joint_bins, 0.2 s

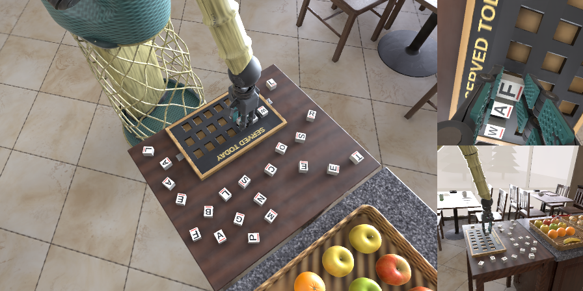R joints 137 -4 6 114 -3 -22 119, 664 -144 930, 0 0 -100, -95 32 0, 29. Torso joints 691. Base. Camera 950 -596 1768, -31 35 -89, 80 60 -4

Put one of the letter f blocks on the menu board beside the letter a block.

127 128 128 128 128 130 128 47 128 128 128 128
